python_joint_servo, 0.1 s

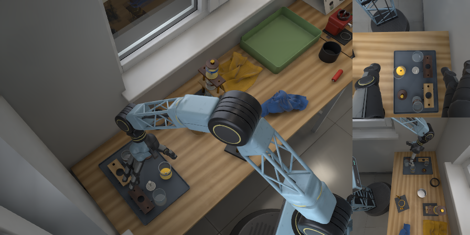R joints 6 41 4 91 9 71 -68, 689 10 238, -36 21 -91, 49 87 0, 152, tips 0 -93 176, 30 125 156, 0 90 178, -30 125 156. Torso joints 532. Camera 340 422 1564, 24 -43 -87, -91 -41 -5
arm.servo_j([0.109, 0.710, 0.064, 1.586, 0.157, 1.241, -1.190])
arm.gripper.move(0.152)
arm.move_thumb(0.000, -0.093, 0.176)
arm.move_index(0.030, 0.125, 0.156)
arm.move_middle(0.000, 0.090, 0.178)
arm.move_ring(-0.030, 0.125, 0.156)
torso.move(0.532)

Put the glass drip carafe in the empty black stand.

arm.servo_j([0.113, 0.722, 0.067, 1.578, 0.165, 1.252, -1.190])
arm.move_thumb(0.000, -0.092, 0.176)
